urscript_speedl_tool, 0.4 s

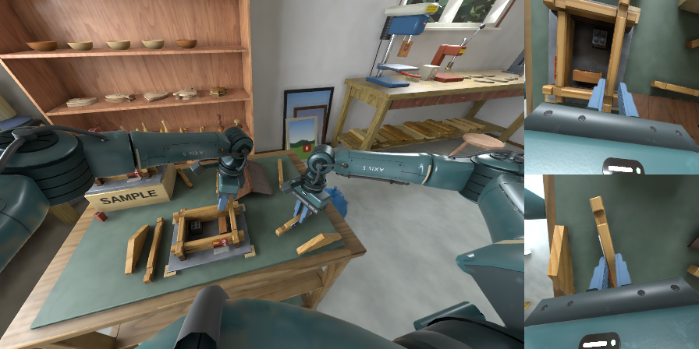R 120 457 338, -14 98 -10, -59 0 81, 14. L -124 408 354, -31 95 -6, -19 0 98, 23. Base. Camera 500, 0 64 77, 100 0 0

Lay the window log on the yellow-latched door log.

speedl(in_tool([0.160, 0.046, -0.073, -0.04, -0.01, 0.25]), a=5) # right
rq_move(233) # right
speedl(in_tool([0.068, 0.021, -0.063, -0.10, -0.20, 0.39]), a=5) # left
rq_move(201) # left
set_base([0.000, 0.000, 0.000])
